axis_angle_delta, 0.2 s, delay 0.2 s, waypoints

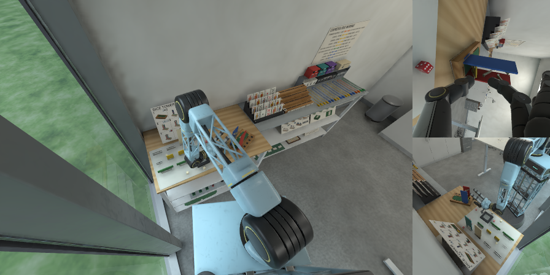R 660 3 115, 48 -84 -24, 18 -17 97, 28, tips 0 -27 176, 30 124 157, 0 25 178, -30 124 157. Camera 15 197 1086, 60 -6 -80, -10 -100 0

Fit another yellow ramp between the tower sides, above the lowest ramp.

position: -1.3 11.2 4.2; rotation: 0.60 0.00 0.80 33.6; gripper: 2.9; thumb: 0.0 0.0 0.0; index: 0.0 0.0 0.0; middle: 0.0 0.0 0.0
